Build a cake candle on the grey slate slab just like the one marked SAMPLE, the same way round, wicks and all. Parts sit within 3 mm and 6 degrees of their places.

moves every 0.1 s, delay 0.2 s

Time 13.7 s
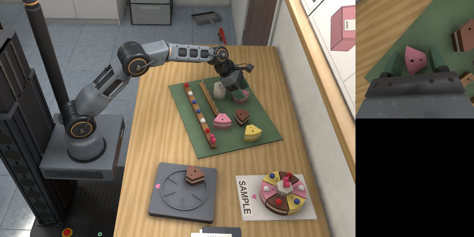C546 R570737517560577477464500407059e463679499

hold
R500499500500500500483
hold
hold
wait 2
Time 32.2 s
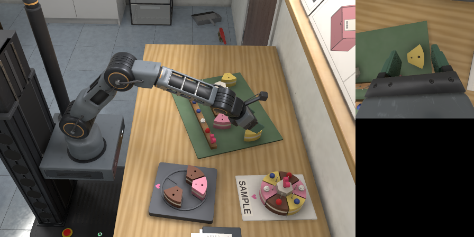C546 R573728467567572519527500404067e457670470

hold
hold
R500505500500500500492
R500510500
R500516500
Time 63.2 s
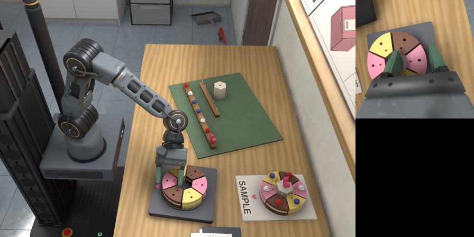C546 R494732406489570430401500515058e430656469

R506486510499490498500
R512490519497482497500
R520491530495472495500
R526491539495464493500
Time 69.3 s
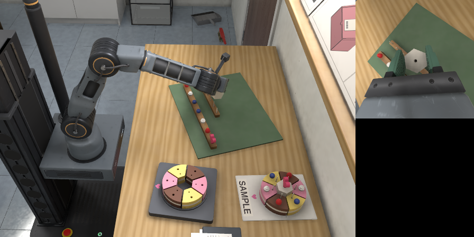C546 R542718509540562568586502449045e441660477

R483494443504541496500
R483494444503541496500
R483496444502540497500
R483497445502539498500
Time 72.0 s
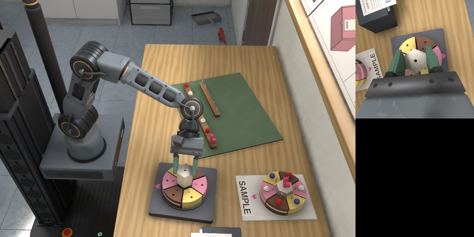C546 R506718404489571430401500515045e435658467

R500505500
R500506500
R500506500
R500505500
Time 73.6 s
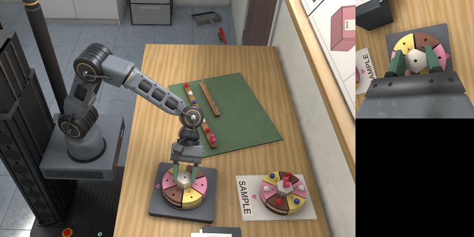C546 R506726404489571430401500516045e438659466

R500506500
R500504500
R500502500
hold
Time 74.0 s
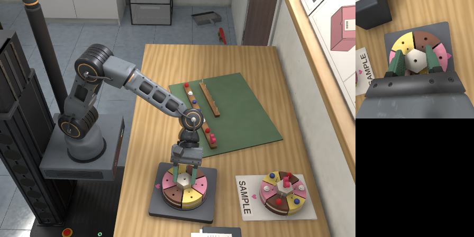C546 R506729404489571430401500516045e439659466

hold
hold
R500500500500500500510
R500500500500500500509
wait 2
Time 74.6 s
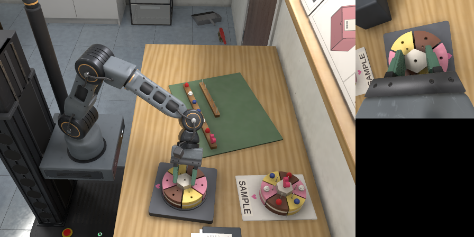C546 R506730403489571430401500516045e439660466

hold
hold
R500497501
R500492501
R500486501
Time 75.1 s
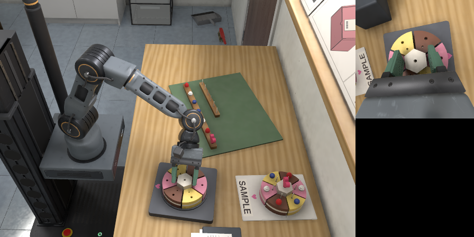C546 R506730403489571430401500516054e439660466

R500482501
R502484507500498500500
R505490519500496500500
R510495535500494499500
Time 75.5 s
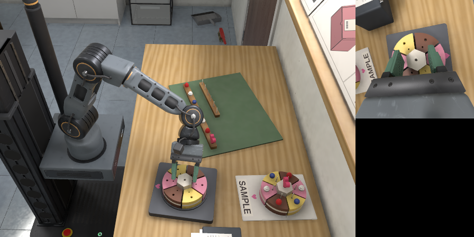C546 R506724404489571430401500516054e437659467

R514499552500491499500
R518502565500488499500
R519504570500487500500
R520507573500486500500
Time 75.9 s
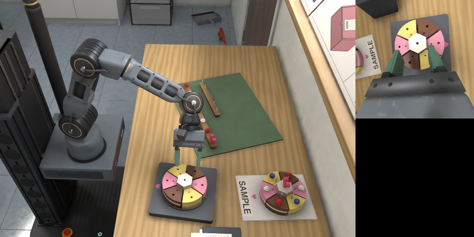C546 R510722418496571429400501507054e434657471

R520511572501486500500
R520514573501486501500
R520516572500487501500
R518517565500489501500
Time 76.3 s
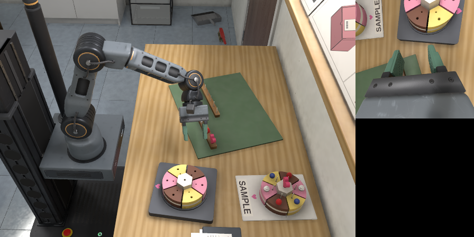C546 R519725451511571430401501485054e436658480

R516516556500491500500
R511512539501494500500
R507508523
R503504509501499500500
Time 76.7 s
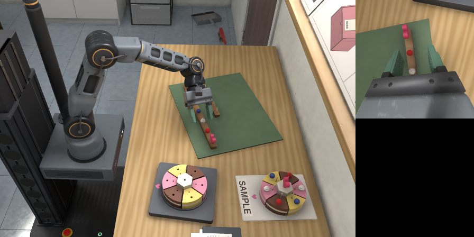C546 R526731476521570432404500471054e442661488

R501502503500499500500
hold
hold
hold
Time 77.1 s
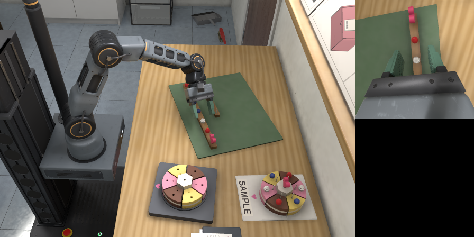C546 R527733480522571433405500469054e443662489

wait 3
R501503500500500500474
R501507500
R502512500
R501514500
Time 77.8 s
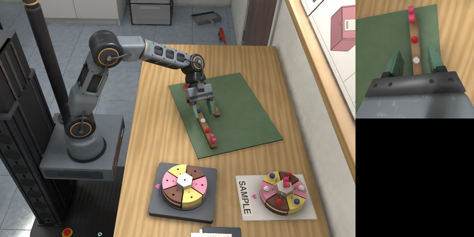C546 R527733480522571433405500469054e443662489

R501513500
R500510500501499500500
R500506500
hold
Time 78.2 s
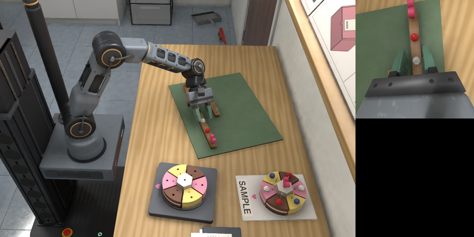C546 R527738480522571433405500469029e445663490

hold
hold
R500499500500500500488
hold
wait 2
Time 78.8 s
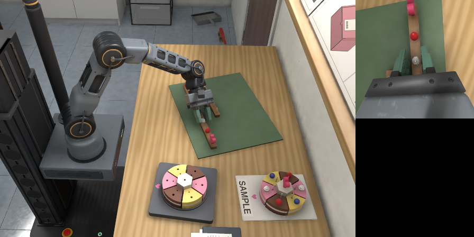C546 R527740480523571434405500468028e446663490

hold
hold
R500498500
R500492500
R500486499
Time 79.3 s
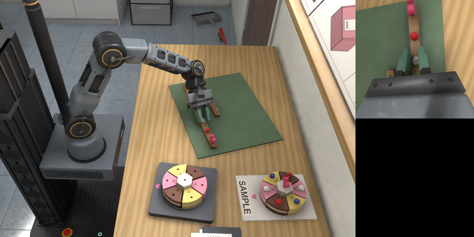C546 R527740480523571434405500468018e446663490

R500481499
R499481493500502500500
R498483482500503499500
R497486465500505499500
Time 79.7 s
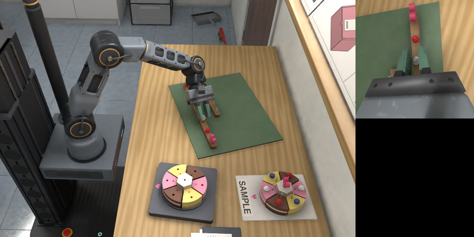C546 R527733479522571433405500469018e443661489

R496485448500508499500
R494485435500510499500
R493487429500512500500
R493490425500512500500
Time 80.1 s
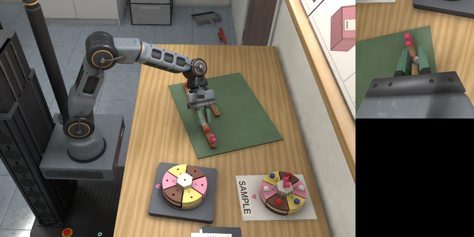C546 R526726460516571432402502479018e440659482

R494493424500512500500
R493497425499512500500
R493501424499512501500
R494504431499510501500
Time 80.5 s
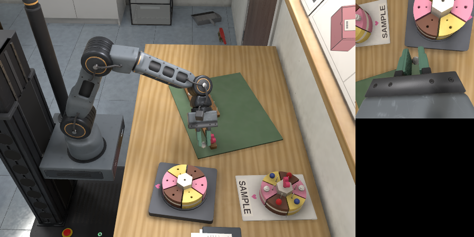C546 R523723432505571430400502494018e440659476

R495505441499508501500
R497505458499506501500
R498503475
R500501490
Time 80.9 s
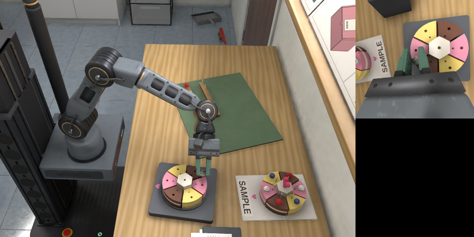C546 R520725404494571430400500509018e447664465

R500500497
hold
hold
hold
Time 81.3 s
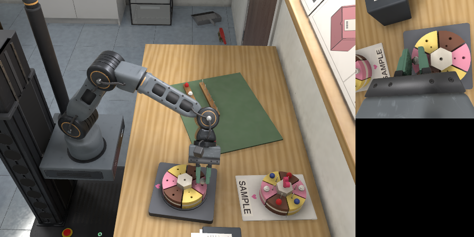C546 R520726401493571430400500509018e447664464

hold
hold
R500500500500501500500
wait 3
R500501500
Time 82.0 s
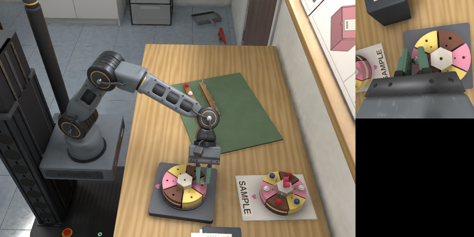C546 R520726401493571430401500510018e447664464

R501503500
R501505500
R500506500
R500506500
R500505500
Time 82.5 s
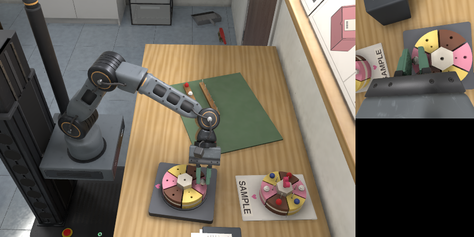C546 R520727401493571430401500510018e448665463

R500506500
R500506500
R500505500
hold
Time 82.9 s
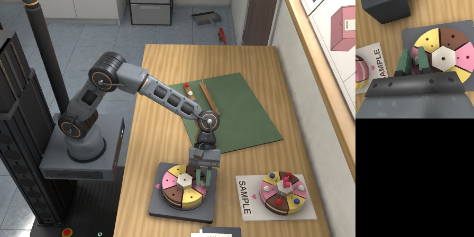C546 R520729401493571430401500510018e448665463

R500500500
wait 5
R500500500500500500509
hold
hold
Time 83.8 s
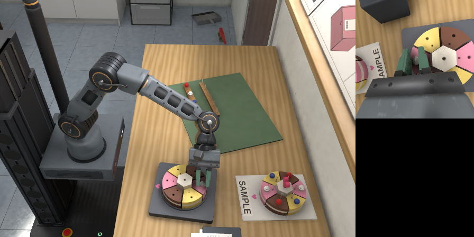C546 R520730401493571430401500510018e449665463

hold
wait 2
R500498500
R500493500
R500488500
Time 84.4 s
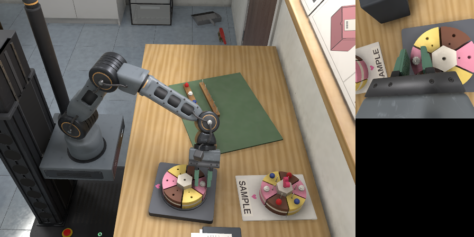C546 R520730401493571430401500510027e449665463

R500484501
R501483505500498500500
R501487516500496500500
R501492530500493500500
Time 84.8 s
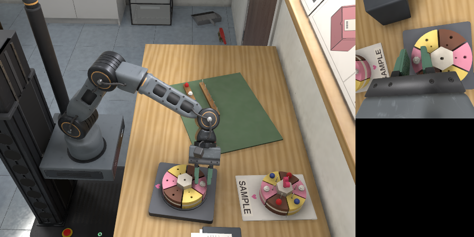C546 R520726401493571430401500510027e447664464

R502495547499490500500
R503498562499486500500
R503500570500484500500
R503502574501483500500
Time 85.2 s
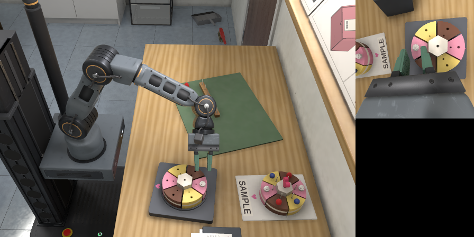C546 R521721417501570429400500498027e440660471

R504505575501482500500
R504508576500481500500
R504510575500481500500
R504512575501481500500
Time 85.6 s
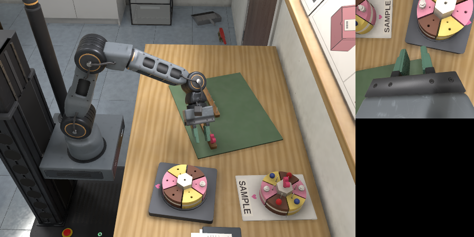C546 R522722443517570431403500476027e434657477

R504515573501482500500
R503516569501483500500
R503515558501486501500
R503512544501489501500
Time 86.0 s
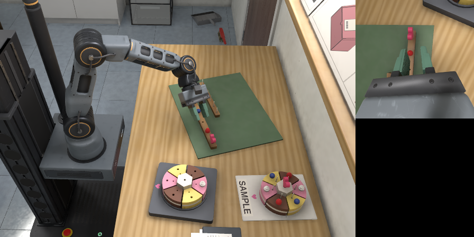C546 R524727474535570438413500451027e432657484

R502508526501494500500
R501504513500497500500
hold
hold
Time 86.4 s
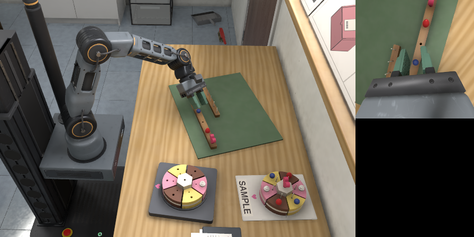C546 R525732493544570444421500438027e434658489

hold
hold
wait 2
R500504500
R501509500
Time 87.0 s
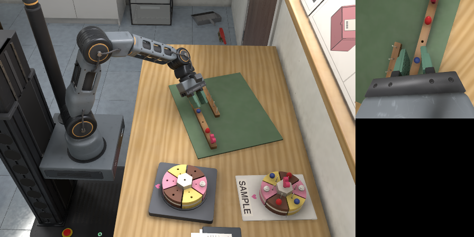C546 R525732494544570444422500438027e434658489

R501515500
R501517500500500499500
R500515501
R500511501
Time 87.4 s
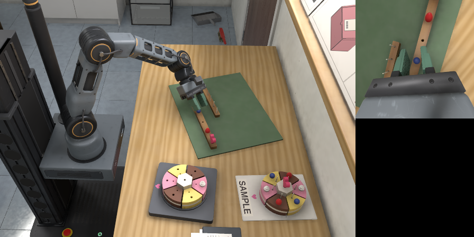C546 R525736494544570444422500438027e436659490

R500507500
hold
hold
hold
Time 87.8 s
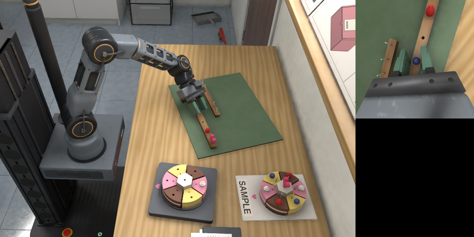C546 R525740494545570444422500438027e438660491

R500499500500500500489
hold
hold
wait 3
R500498500
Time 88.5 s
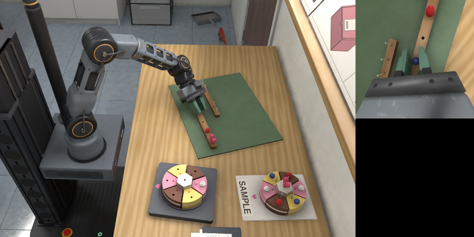C546 R525740494545570444422500438017e438660491

R500493500
R500488499
R499485498
R499485492500502500500
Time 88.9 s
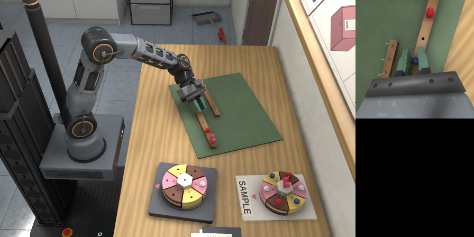C546 R525738494545570444422500438017e437659491

R498486481500505500500
R496487464500508500500
R493485448500512500500
R491484437500515500500
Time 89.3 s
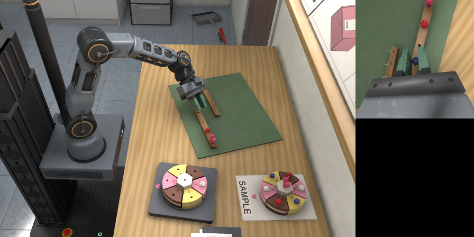C546 R525732489542570442419500441017e435658489

R491483430500517500500
R490484427500518500500
R490486426500519500500
R490489426500519500500
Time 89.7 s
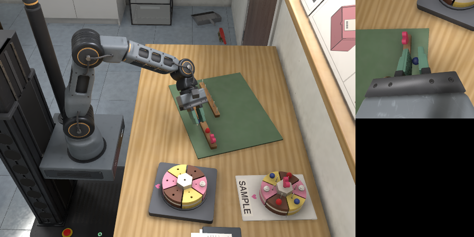C546 R521726462529570435408501460017e430656482

R490491427500518500500
R490493426499518500500
R490495425499519501500
R491497427500518501500
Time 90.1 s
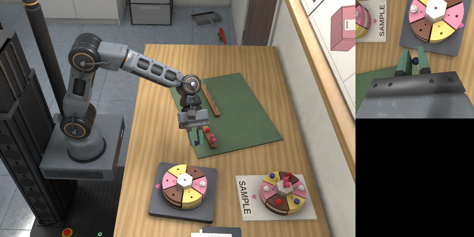C546 R517721432511571430401501485017e431656476

R491499429500516500500
R492501438500514500500
R494503451499511500500
R497506468499507500500
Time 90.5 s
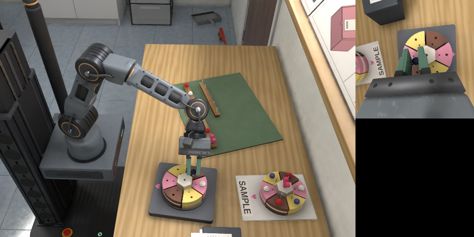C546 R512720402493571430400500510017e439659467

R499510483
R500512494500501500500
R500510499
R500507500
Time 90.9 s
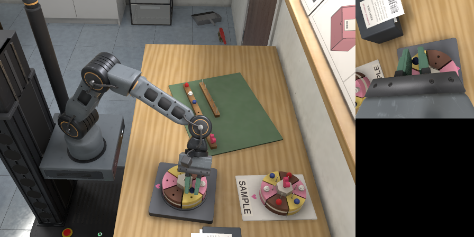C546 R511724390487571431402500518017e444663460

hold
hold
hold
hold
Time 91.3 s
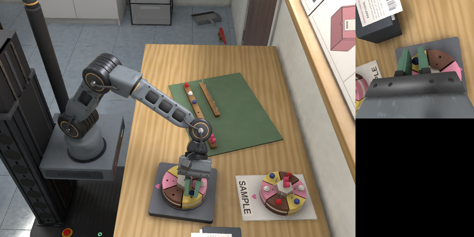C546 R511726390487571431402500519017e445664460

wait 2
R500501500500500500497
R500502500499500500500
R500504500
R500505500
R500506500
R500506500
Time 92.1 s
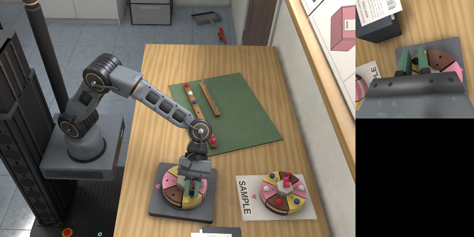C546 R511727390487570430402500519017e445664460

R500506500
R500505500
R500504500
hold
